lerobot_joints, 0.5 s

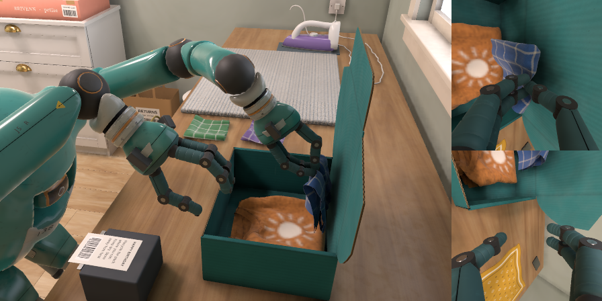R joints 150 81 -75 119 76 -86 70, 591 -179 1003, 76 1 -64, 64 2 76, 60, tips 0 -39 145, 12 38 147, -12 38 147. L joints 146 40 -83 66 -106 79 61, 743 19 949, 66 1 -75, 75 3 66, 0, tips 0 5 145, 12 -4 147, -12 -3 147. Torso joints 231. Base. Camera 728 -644 1382, -20 83 -53, 97 23 0
{"right_j1.pos": 149.6, "right_j2.pos": 81.0, "right_j3.pos": -75.2, "right_j4.pos": 118.8, "right_j5.pos": 75.8, "right_j6.pos": -85.7, "right_j7.pos": 70.1, "right_grip.pos": 48, "right_thumb_x.pos": 0.0, "right_thumb_y.pos": -39.1, "right_thumb_z.pos": 145.2, "right_index_x.pos": 11.5, "right_index_y.pos": 38.0, "right_index_z.pos": 146.6, "right_middle_x.pos": -11.5, "right_middle_y.pos": 38.0, "right_middle_z.pos": 146.6, "left_j1.pos": 146.4, "left_j2.pos": 40.2, "left_j3.pos": -82.7, "left_j4.pos": 65.8, "left_j5.pos": -105.5, "left_j6.pos": 78.9, "left_j7.pos": 60.9, "left_grip.pos": 0, "left_thumb_x.pos": 0.0, "left_thumb_y.pos": 5.4, "left_thumb_z.pos": 144.9, "left_index_x.pos": 11.5, "left_index_y.pos": -3.6, "left_index_z.pos": 147.1, "left_middle_x.pos": -11.5, "left_middle_y.pos": -3.2, "left_middle_z.pos": 146.5, "t1.pos": 230.9, "forward.pos": 0.0, "left.pos": 0.0, "turn_left.pos": 0.0}

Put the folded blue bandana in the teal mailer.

{"right_j1.pos": 149.6, "right_j2.pos": 81.0, "right_j3.pos": -75.2, "right_j4.pos": 118.8, "right_j5.pos": 75.9, "right_j6.pos": -85.7, "right_j7.pos": 70.0, "right_grip.pos": 48, "right_thumb_x.pos": 0.0, "right_thumb_y.pos": -39.3, "right_thumb_z.pos": 145.3, "right_index_x.pos": 11.5, "right_index_y.pos": 38.1, "right_index_z.pos": 146.6, "right_middle_x.pos": -11.5, "right_middle_y.pos": 38.3, "right_middle_z.pos": 146.7, "left_j1.pos": 144.9, "left_j2.pos": 39.5, "left_j3.pos": -83.1, "left_j4.pos": 64.1, "left_j5.pos": -106.5, "left_j6.pos": 77.0, "left_j7.pos": 60.3, "left_grip.pos": 0, "left_thumb_x.pos": 0.0, "left_thumb_y.pos": -24.2, "left_thumb_z.pos": 124.6, "left_index_x.pos": 11.5, "left_index_y.pos": 22.1, "left_index_z.pos": 131.8, "left_middle_x.pos": -11.5, "left_middle_y.pos": 20.3, "left_middle_z.pos": 132.2, "t1.pos": 230.9, "forward.pos": 0.0, "left.pos": 0.1, "turn_left.pos": 0.0}
